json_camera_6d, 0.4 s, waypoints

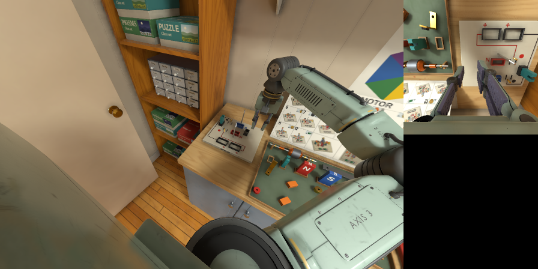R 261 -43 612, 0 69 73, -85 -38 36, 28. Base. Camera 560, 0 -69 -72
{"arm": {"position": [0.261, -0.043, 0.612], "rotation": [-0.522, 0.623, -0.583, -0.853, -0.378, 0.360], "gripper": 0.028}, "base": [0.000, 0.000, 0.000]}

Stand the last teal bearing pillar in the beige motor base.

{"arm": {"position": [0.370, 0.072, 0.566], "rotation": [-0.529, 0.611, -0.589, -0.849, -0.384, 0.364], "gripper": 0.030}, "base": [0.000, 0.000, 0.000]}
